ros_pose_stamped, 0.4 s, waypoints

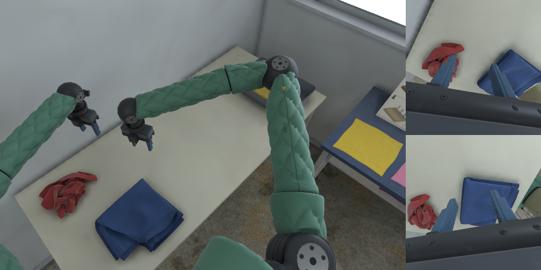R 733 -107 313, 0 0 -100, -80 -60 0, 58. L 923 37 313, 0 0 -100, -80 -60 0, 58. Base. Camera 90 36 1219, 49 -33 -81, -56 -83 -1
right_pose: {position: {x: 0.7327, y: -0.1069, z: 0.3129}, orientation: {x: 0.894, y: -0.448, z: 0.001, w: 0.001}}
right_gripper: {position: 0.0583}
left_pose: {position: {x: 0.9232, y: 0.0367, z: 0.3129}, orientation: {x: 0.895, y: -0.447, z: 0.000, w: 0.000}}
left_gripper: {position: 0.0584}
base: {forward: 0.0000, left: 0.0000, turn_left: 0.000}

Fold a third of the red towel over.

right_pose: {position: {x: 0.7332, y: -0.1084, z: 0.3122}, orientation: {x: 0.894, y: -0.448, z: 0.000, w: 0.000}}
left_pose: {position: {x: 0.9243, y: 0.0341, z: 0.3120}, orientation: {x: 0.895, y: -0.447, z: -0.001, w: -0.001}}
base: {forward: -0.0052, left: 0.0136, turn_left: 0.013}
